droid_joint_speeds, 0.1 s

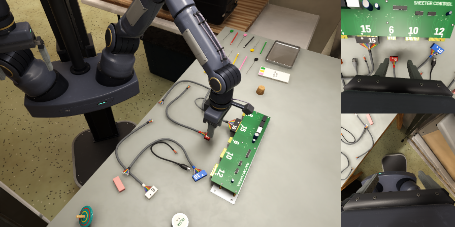R joints -56 3 -16 99 -14 91 41, 307 -95 334, 0 0 -100, 0 -100 0, 110. L joints 8 33 -21 84 -8 55 16, 490 419 87, 1 1 -100, 60 -80 0, 50. Torso joints 528. Camera 911 113 739, -62 21 -76, 32 95 0

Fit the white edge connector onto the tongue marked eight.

[0.00, 0.00, 0.00, 0.00, 0.00, 0.00, 0.00, 0.00, -0.44, 0.13, 0.02, 0.03, -0.09, -0.03, 0.40, 0.55, 0.000]
